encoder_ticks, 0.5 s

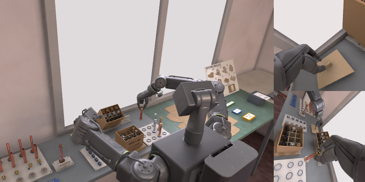R joints 112 52 -108 95 112 -52 -16, 562 -186 205, 0 -1 -100, 60 80 0, 2, tips 13 28 104, 14 48 106, 6 37 54, -8 34 49, -18 34 44. L joints 97 16 -123 59 70 -41 70, 724 125 64, 10 0 -100, -99 -10 -10, 9, tips 13 -24 105, 13 -54 106, 6 -36 63, -8 -34 56, -18 -33 50. Torso joints 655. Base. Camera -349 621 952, 68 -57 -46, -61 -79 8
3319,2641,820,3125,3322,1451,1867,2,13,28,104,14,48,106,6,37,54,-8,34,49,-18,34,44,3149,2227,643,2723,2840,1578,2840,9,13,-24,105,13,-54,106,6,-36,63,-8,-34,56,-18,-33,50,655,0,0,2048

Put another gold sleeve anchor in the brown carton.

3288,2522,854,3139,3359,1464,1826,0,14,38,101,15,38,102,6,38,53,-9,35,48,-18,34,43,3150,2227,643,2724,2839,1578,2842,9,13,-24,105,12,-54,106,6,-36,63,-9,-34,55,-18,-33,51,655,0,0,2048
